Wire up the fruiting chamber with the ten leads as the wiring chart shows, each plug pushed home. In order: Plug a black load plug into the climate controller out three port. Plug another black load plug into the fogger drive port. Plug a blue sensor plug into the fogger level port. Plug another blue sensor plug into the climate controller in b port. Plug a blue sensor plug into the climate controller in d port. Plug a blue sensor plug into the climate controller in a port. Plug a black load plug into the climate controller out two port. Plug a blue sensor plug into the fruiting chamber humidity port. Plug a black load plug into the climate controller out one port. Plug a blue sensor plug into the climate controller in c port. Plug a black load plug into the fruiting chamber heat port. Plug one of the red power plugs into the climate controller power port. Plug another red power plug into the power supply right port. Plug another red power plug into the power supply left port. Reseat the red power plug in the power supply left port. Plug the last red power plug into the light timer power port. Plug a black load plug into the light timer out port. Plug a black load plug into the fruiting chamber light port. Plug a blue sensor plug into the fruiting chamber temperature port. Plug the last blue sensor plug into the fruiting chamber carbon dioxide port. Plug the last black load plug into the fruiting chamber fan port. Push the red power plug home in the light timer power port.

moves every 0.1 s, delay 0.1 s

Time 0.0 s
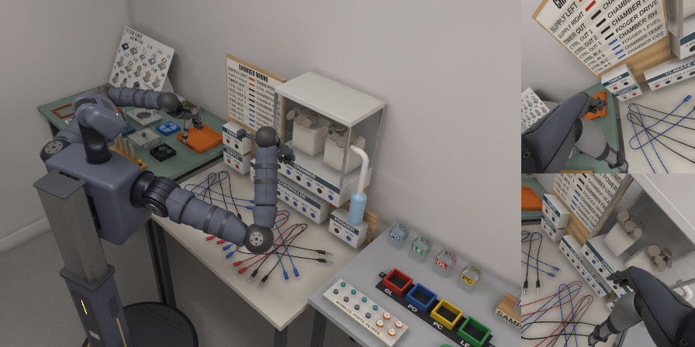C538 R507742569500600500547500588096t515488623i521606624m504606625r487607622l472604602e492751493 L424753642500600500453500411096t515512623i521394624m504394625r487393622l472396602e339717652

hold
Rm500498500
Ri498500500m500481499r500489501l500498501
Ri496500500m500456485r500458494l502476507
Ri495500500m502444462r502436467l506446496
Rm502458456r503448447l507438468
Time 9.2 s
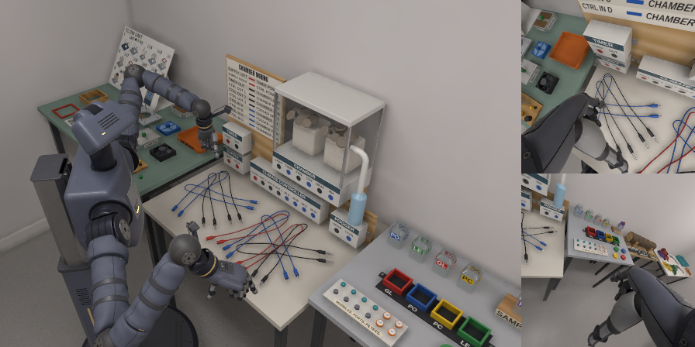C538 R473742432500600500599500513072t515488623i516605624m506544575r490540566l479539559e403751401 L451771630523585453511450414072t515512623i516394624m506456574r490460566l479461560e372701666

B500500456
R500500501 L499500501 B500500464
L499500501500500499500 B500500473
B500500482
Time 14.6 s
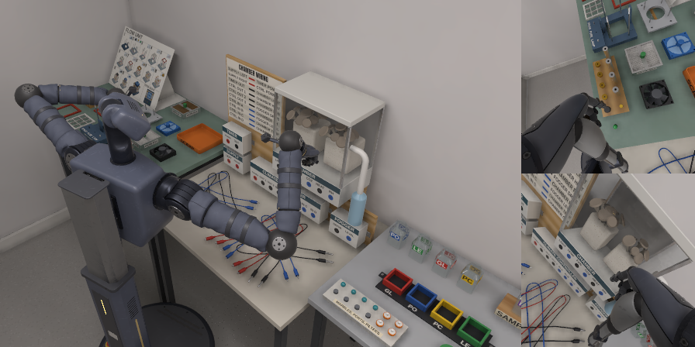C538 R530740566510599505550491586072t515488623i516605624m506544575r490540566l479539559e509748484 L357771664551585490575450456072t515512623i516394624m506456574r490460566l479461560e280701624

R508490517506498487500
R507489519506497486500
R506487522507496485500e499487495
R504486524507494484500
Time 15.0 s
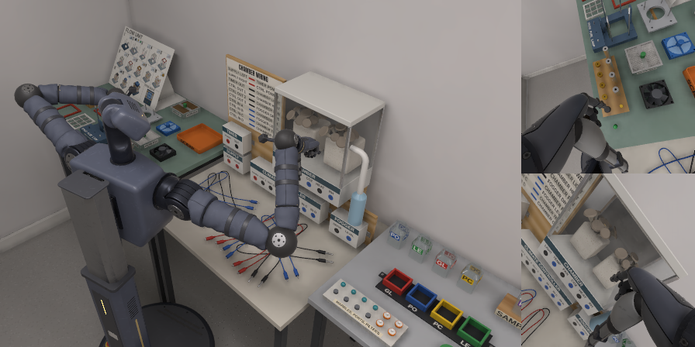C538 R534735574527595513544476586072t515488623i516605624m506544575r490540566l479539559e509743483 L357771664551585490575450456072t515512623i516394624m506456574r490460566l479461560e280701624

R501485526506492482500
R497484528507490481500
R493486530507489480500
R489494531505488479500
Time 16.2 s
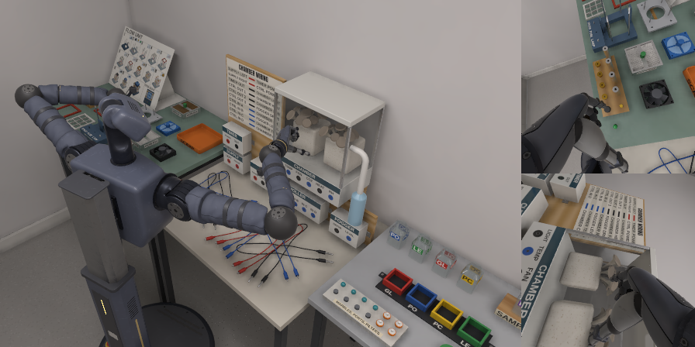C538 R531736603583538541466476591072t515488623i516606624m506544575r490540566l479539559e507723481 L357771664551585490575450456072t515512623i516394624m506456574r490460566l479461560e280702624

R486497504489476464500e490480491
R481489506495474476500
R476484506498474486500
R472483503499475490500
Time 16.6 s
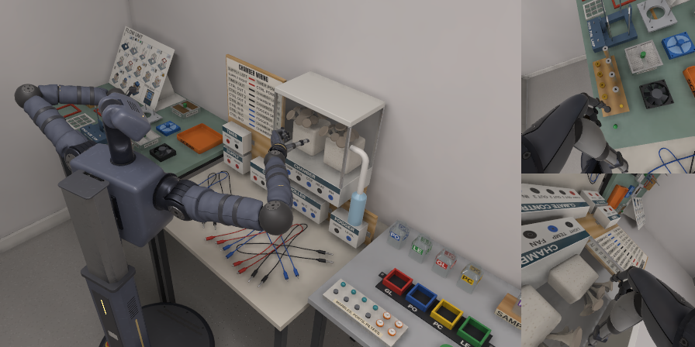C538 R524732606571498570432524570072t515488623i516606624m506544575r490540566l479539559e504715478 L357771664551585490575450456072t515512623i516394624m506456574r490460566l479461560e280702624

R471485499498475492500
R471488494497475492500
R472491489496475492500
R472494485495475492500
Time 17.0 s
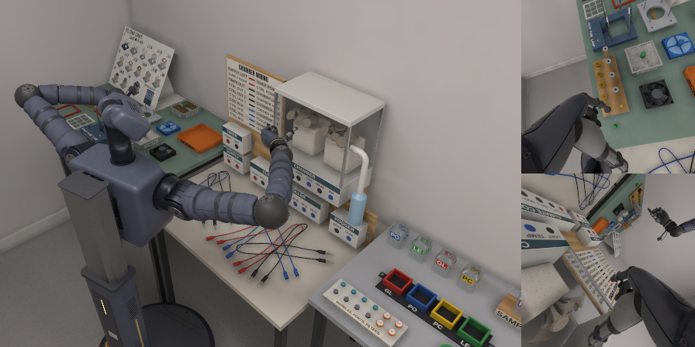C538 R511725607540493591416536540072t515488623i516606624m506544575r490540566l479539559e500708476 L357771664551585490575450456072t515512623i516394624m506456574r490460566l479461560e280702624

R469498482493475491500
R459510480486473487500e492480503
R450526478478472482500e493475510
R451538476473473479500e495474516
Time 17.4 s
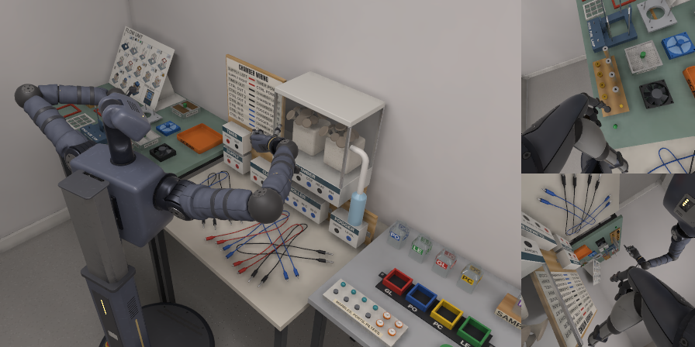C538 R495726599502502600415552501072t515488623i516606624m506544575r490540566l479539559e496701475 L357771664551585490575450456072t515512623i516394624m506456574r490460566l479461560e280702624

R460542474472476478500e496475520
R472540471472478477500e497477522
R484536469472481476500e498479523
R494531470474484476500e498481524
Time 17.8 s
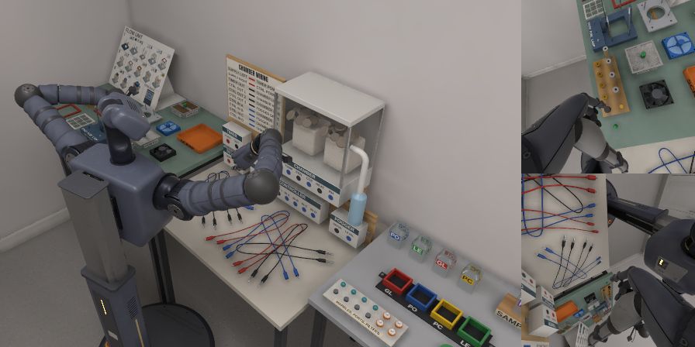C538 R476745587475545585444565449072t515488623i516606624m506544575r490540566l479539559e494690483 L357771664551585490575450456072t515512623i516394624m506456574r490460566l479461560e280701624

R501524472476486477500e498483524
R506518475479487477500e498485523
R510513480482488477500e498487522
R513508484484490478500e498489521
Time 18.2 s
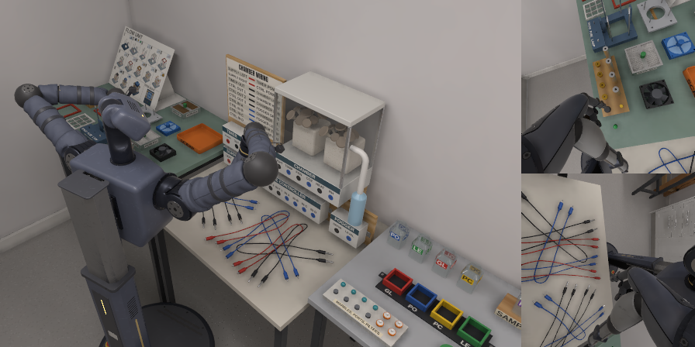C538 R476757573481580557482554418072t515488623i516606624m506544575r490540566l479539559e493683492 L357771664551585490575450456072t515512623i516394624m506456574r490460566l479461560e280701624

R513504487487492480500e499491520
R513501491490493482500e499492517
R512499494492493484500e499494516
R510498496493494486500e499496514
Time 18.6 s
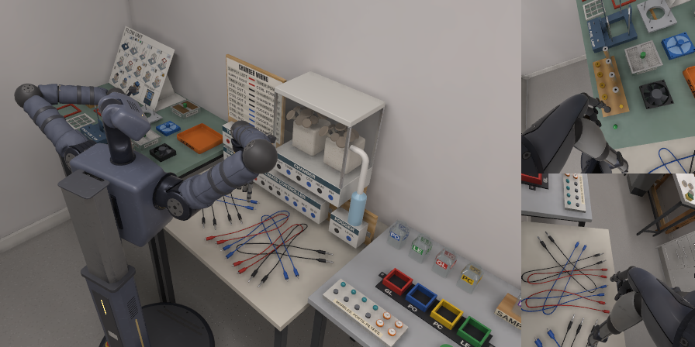C538 R482759567499592540506540409072t515488623i516606624m506544575r490540566l479539559e493679500 L357771664551585490575450456072t515512623i516394624m506456574r490460566l479461560e280701624

R508497498495496488500e499496512
R506497499496497491500e499497509
R504498500498497494500e499498507
R502499500499498496500e500499504
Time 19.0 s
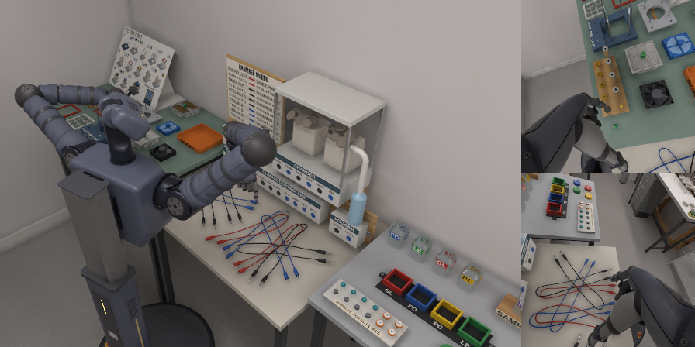C538 R487758566516594531521528406072t515488623i516606624m506544575r490540566l479539559e492677505 L357771664551585490575450456072t515512623i516394624m506456574r490460566l479461560e280701624

R501499500
hold
hold
hold
Re505506500
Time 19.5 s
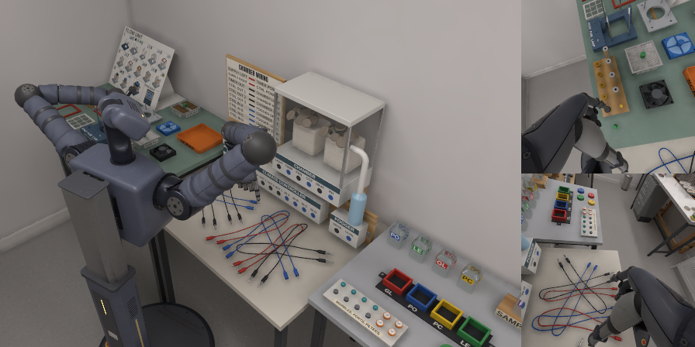C538 R488758566519593531524526406072t515488623i516606624m506544575r490540566l479539559e493677506 L357771664551585490575450456072t515512623i516394624m506456574r490460566l479461560e280701624

Re512513499
Rt500502500i500499500e515516499
R505507498500499500500t500510501i500491501
R511516495501496500500t500513501i500488501
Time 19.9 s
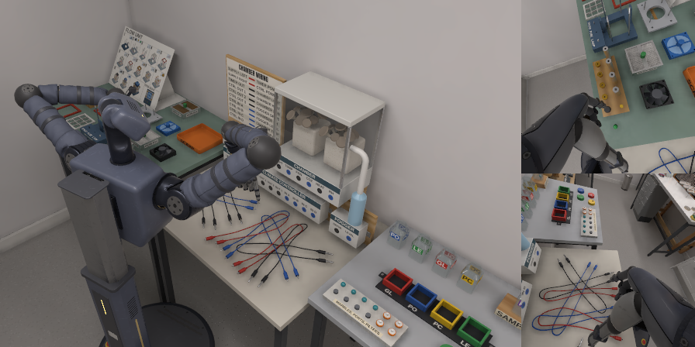C538 R488758566519593531524526406071t515488623i516605624m506544575r490540566l479539559e497681506 L357771664551585490575450456072t515512623i516394624m506456574r490460566l479461560e280701624

R518526492501493500500t500513499i499484496
R525535490502490500500t500512493i500486489
R531542489502488501500t500513485i500486483
R534547487502487501500t500511485i501489487
